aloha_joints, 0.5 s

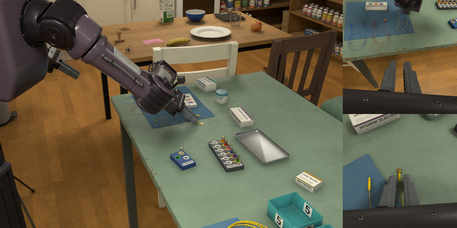R joints 19 42 -30 81 -54 -90 -25, 485 -463 19, 9 -73 -68, -99 -13 0, 12. L joints 79 48 -101 133 -27 -24 -95, 368 -58 204, 29 -71 -64, -93 -38 0, 12. Torso joints 774. Camera -760 -753 731, 84 26 -48, 28 -96 -2
[1.371, 0.834, -1.755, 2.325, -0.469, -0.427, -1.653, 0.10, 0.337, 0.740, -0.517, 1.416, -0.947, -1.578, -0.432, 0.11, 0.774]

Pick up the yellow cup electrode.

[1.371, 0.834, -1.755, 2.324, -0.470, -0.427, -1.653, 0.10, 0.352, 0.750, -0.552, 1.400, -0.929, -1.557, -0.427, 0.00, 0.774]
